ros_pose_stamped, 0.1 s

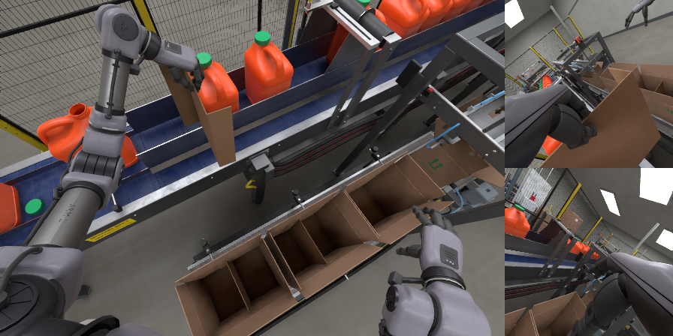R 460 -303 922, 43 0 -90, 90 0 43, 96, tips 15 -12 123, 26 105 124, 5 106 125, -16 106 122, -40 102 103. L 570 389 1003, 5 -7 -100, -59 81 -8, 0, tips 16 -41 123, 21 -54 125, 5 -50 125, -11 -47 122, -28 -49 109. Base. Head 26 66. Camera 213 25 1497, 37 18 -91, 43 -90 0
right_pose: {position: {x: 0.4599, y: -0.3031, z: 0.9223}, orientation: {x: 0.689, y: 0.690, z: 0.155, w: 0.155}}
right_gripper: {position: 0.0960}
right_thumb: {thumb_x: 0.0151, thumb_y: -0.0121, thumb_z: 0.1230}
right_index: {index_x: 0.0259, index_y: 0.1055, index_z: 0.1244}
right_middle: {middle_x: 0.0050, middle_y: 0.1064, middle_z: 0.1253}
right_ring: {ring_x: -0.0161, ring_y: 0.1062, ring_z: 0.1217}
right_little: {little_x: -0.0397, little_y: 0.1021, little_z: 0.1032}
left_pose: {position: {x: 0.5703, y: 0.3895, z: 1.0033}, orientation: {x: -0.310, y: 0.950, z: -0.038, w: 0.012}}
left_gripper: {position: 0.0000}
left_thumb: {thumb_x: 0.0155, thumb_y: -0.0409, thumb_z: 0.1232}
left_index: {index_x: 0.0210, index_y: -0.0539, index_z: 0.1249}
left_middle: {middle_x: 0.0050, middle_y: -0.0505, middle_z: 0.1250}
left_ring: {ring_x: -0.0108, ring_y: -0.0473, ring_z: 0.1216}
left_little: {little_x: -0.0284, little_y: -0.0487, little_z: 0.1093}
base: {forward: 0.0000, left: 0.0000, turn_left: 0.000}
head: {pan: 0.450, tilt: 1.151}

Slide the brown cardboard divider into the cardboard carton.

right_pose: {position: {x: 0.4604, y: -0.3018, z: 0.9220}, orientation: {x: 0.690, y: 0.690, z: 0.155, w: 0.155}}
right_thumb: {thumb_x: 0.0150, thumb_y: -0.0120, thumb_z: 0.1231}
right_index: {index_x: 0.0259, index_y: 0.1054, index_z: 0.1244}
right_middle: {middle_x: 0.0050, middle_y: 0.1063, middle_z: 0.1253}
right_ring: {ring_x: -0.0161, ring_y: 0.1062, ring_z: 0.1218}
right_little: {little_x: -0.0397, little_y: 0.1020, little_z: 0.1032}
left_pose: {position: {x: 0.5707, y: 0.3909, z: 1.0044}, orientation: {x: -0.310, y: 0.950, z: -0.039, w: 0.012}}
left_thumb: {thumb_x: 0.0204, thumb_y: -0.0762, thumb_z: 0.1034}
left_index: {index_x: 0.0190, index_y: -0.0319, index_z: 0.1139}
left_middle: {middle_x: 0.0050, middle_y: -0.0388, middle_z: 0.1183}
left_ring: {ring_x: -0.0099, ring_y: -0.0419, ring_z: 0.1189}
left_little: {little_x: -0.0285, little_y: -0.0494, little_z: 0.1093}
base: {forward: 0.0038, left: -0.0025, turn_left: -0.005}
head: {pan: 0.451, tilt: 1.151}
